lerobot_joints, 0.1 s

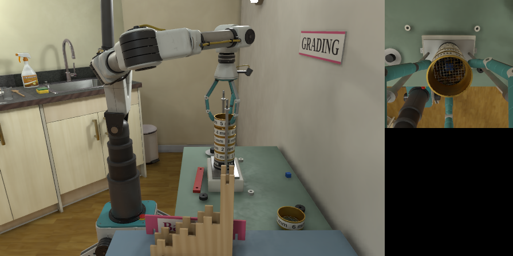R joints 122 63 -110 103 -77 93 -20, 483 -290 256, -1 -1 -100, -53 -85 1, 73, tips 0 -41 199, 37 22 199, -38 22 199. Torso joints 306. Base. Camera 356 -1303 569, 0 95 -33, 100 -1 -2
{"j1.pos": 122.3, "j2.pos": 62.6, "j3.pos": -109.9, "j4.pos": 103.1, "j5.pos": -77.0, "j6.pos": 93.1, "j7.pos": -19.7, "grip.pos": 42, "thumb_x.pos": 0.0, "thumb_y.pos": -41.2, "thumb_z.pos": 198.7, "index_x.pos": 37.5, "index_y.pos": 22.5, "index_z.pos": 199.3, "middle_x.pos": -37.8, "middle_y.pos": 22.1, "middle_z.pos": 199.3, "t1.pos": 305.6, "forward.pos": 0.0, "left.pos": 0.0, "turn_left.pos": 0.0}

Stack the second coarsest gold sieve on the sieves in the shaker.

{"j1.pos": 121.8, "j2.pos": 62.8, "j3.pos": -110.0, "j4.pos": 103.5, "j5.pos": -77.4, "j6.pos": 92.6, "j7.pos": -19.6, "grip.pos": 33, "thumb_x.pos": 0.0, "thumb_y.pos": -28.2, "thumb_z.pos": 196.7, "index_x.pos": 16.5, "index_y.pos": 11.5, "index_z.pos": 195.3, "middle_x.pos": -16.8, "middle_y.pos": 12.1, "middle_z.pos": 195.3, "t1.pos": 305.6, "forward.pos": 0.0, "left.pos": 0.2, "turn_left.pos": 0.0}
